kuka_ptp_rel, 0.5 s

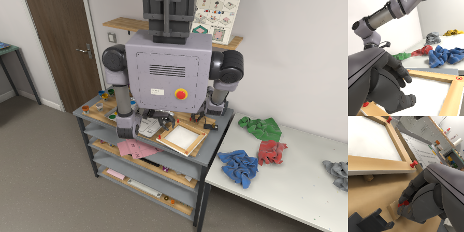R joints 24 -3 55 39 -84 -108, 475 -120 39, 7 10 -99, -20 98 8, 2, tips 15 37 125, 21 54 125, 5 52 125, -11 40 62, -27 37 56. L joints -12 -3 100 64 -89 -65, 281 42 110, -26 -52 -81, -36 83 -42, 22, tips 14 -28 124, 22 -65 125, 5 -65 125, -11 -40 66, -27 -38 59. Torso joints 737. Base. Camera -759 -111 1019, 78 10 -61, 14 -99 2

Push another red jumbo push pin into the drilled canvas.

R: PTP_REL {A1 -13.20, A2 2.02, A3 26.57, A4 1.47, A5 -7.90, A6 10.80}
R: GRIP(0.0)
R: SET_ring({ring_x -0.1, ring_y 1.0, ring_z -3.2})
R: SET_little({little_x -0.1, little_y 1.0, little_z -2.4})
L: GRIP(22.2)
